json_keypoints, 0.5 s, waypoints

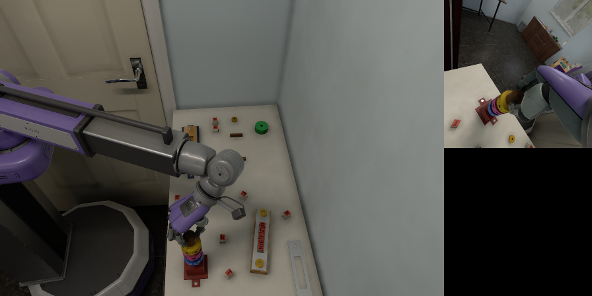R 551 -390 209, 0 0 -100, -94 -33 1, 25, tips 15 27 121, 24 66 123, 6 67 123, -8 29 64, -17 31 57. Base. Camera 590 -755 982, 8 63 -77, 99 -15 -2
{"arm": {"points": [551.1, -389.9, 328.9, 571.6, -383.0, 208.8, 529.5, -397.6, 209.0], "thumb": [15.0, 27.0, 121.5], "index": [23.7, 66.2, 122.9], "middle": [6.3, 66.9, 122.7], "ring": [-7.6, 28.7, 64.3], "little": [-16.9, 31.2, 56.6]}, "base": [0.0, 0.0, 0.000]}

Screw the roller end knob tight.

{"arm": {"points": [550.3, -389.9, 329.1, 567.3, -373.3, 209.1, 533.5, -406.5, 209.1], "thumb": [14.6, 26.5, 121.5], "index": [23.8, 67.5, 123.0], "middle": [6.3, 67.9, 122.7], "ring": [-7.9, 28.5, 63.7], "little": [-16.3, 31.0, 58.0]}}
